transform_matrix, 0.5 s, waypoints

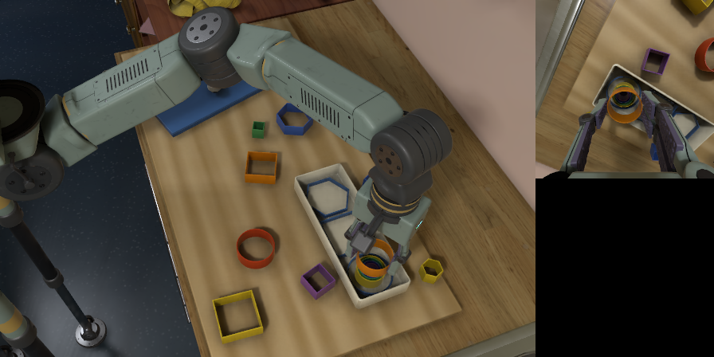R 697 -338 994, 0 0 -100, -54 84 0, 52. Base. Camera 402 -672 1727, 21 56 -80, 94 -34 1
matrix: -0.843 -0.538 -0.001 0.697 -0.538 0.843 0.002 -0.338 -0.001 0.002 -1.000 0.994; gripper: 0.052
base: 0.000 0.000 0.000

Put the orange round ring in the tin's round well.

matrix: -0.849 -0.528 0.003 0.696 -0.528 0.849 -0.002 -0.341 -0.002 -0.004 -1.000 0.987; gripper: 0.050
